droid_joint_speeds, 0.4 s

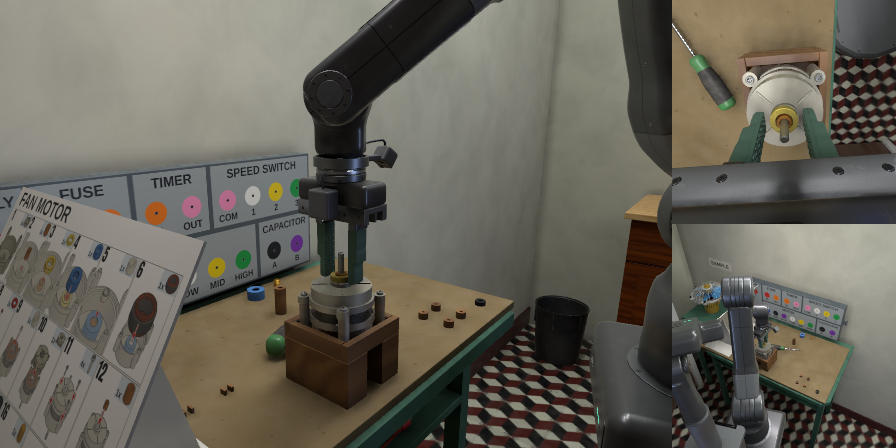R joints -18 31 98 0 51 -57, 489 70 171, 0 0 -100, -96 27 0, 38. Torso joints 503. Base. Camera 243 608 381, 41 -88 -24, -91 -42 -1

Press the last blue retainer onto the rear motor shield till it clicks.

[0.01, -0.17, -0.11, 0.00, 0.28, 0.01, 0.66, 0.000, 0.000, 0.000, 0.000]
